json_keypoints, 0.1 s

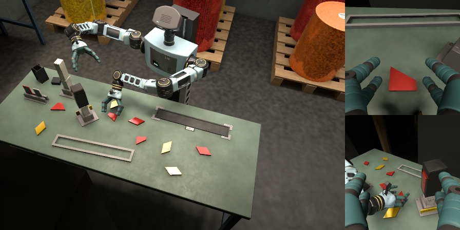R 488 -264 316, 47 82 -34, 83 -54 -13, 112, tips 19 -66 131, 19 66 131, -19 66 131, -19 -66 131. L 535 -100 53, 79 24 -57, 29 -96 0, 71, tips 19 44 131, 19 -44 131, -19 -44 131, -19 44 131. Base. Camera 1169 650 1297, -53 -28 -80, -52 85 5
{"right": {"points": [431.1, -361.8, 356.6, 432.6, -228.6, 324.8, 542.5, -299.2, 307.7], "thumb": [18.6, -65.8, 131.2], "index": [18.6, 65.7, 131.2], "middle": [-18.6, 65.7, 131.2], "ring": [-18.6, -65.7, 131.2]}, "left": {"points": [441.1, -128.5, 121.2, 548.6, -144.0, 52.6, 522.3, -56.5, 52.6], "thumb": [18.6, 44.1, 131.2], "index": [18.6, -43.6, 131.4], "middle": [-18.6, -43.6, 131.4], "ring": [-18.6, 43.6, 131.4]}, "base": [0.0, 0.0, 0.000]}

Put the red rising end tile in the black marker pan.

{"right": {"points": [431.1, -361.7, 356.8, 432.7, -228.6, 324.8, 542.5, -299.2, 307.7]}, "left": {"points": [440.8, -128.9, 114.5, 548.4, -143.6, 45.8, 521.2, -56.0, 45.9], "thumb": [18.6, 44.3, 131.2], "index": [18.6, -44.0, 131.3], "middle": [-18.6, -44.0, 131.3], "ring": [-18.6, 44.0, 131.3]}, "base": [0.0, 0.1, 0.000]}
